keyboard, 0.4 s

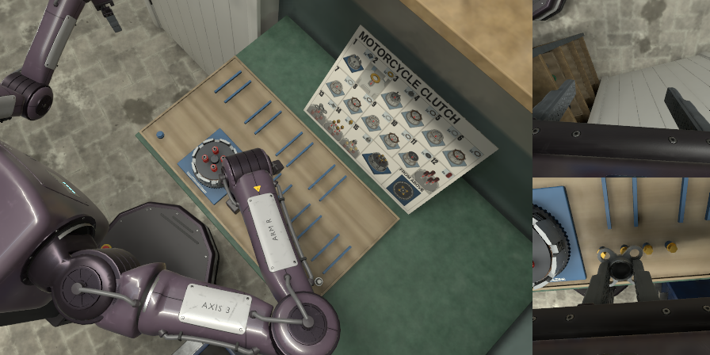R -38 948 184, 1 100 0, 68 -1 -74, 28. L -427 929 730, -1 100 0, -39 -1 92, 110. Base. Camera 1056, 1 97 26, 100 -1 0

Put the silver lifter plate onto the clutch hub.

R> a56 r14 w77 x28
